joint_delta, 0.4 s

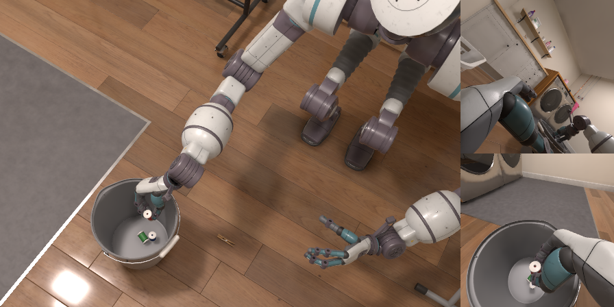R joints 52 22 -7 97 -6 -84 106, 783 -397 253, 38 20 -90, 4 -98 -20, 10, tips 21 41 152, 30 73 154, 6 71 153. L joints 35 41 -32 99 3 36 100, 587 105 348, 12 -99 0, -95 -12 -30, 119, tips 21 13 152, 30 -130 154, 6 -130 154. Torso joints 74. Camera 1238 42 1913, -42 -18 -89, -52 85 8

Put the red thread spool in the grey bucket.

R560489507313560547461490t501506499i500494498m500500500
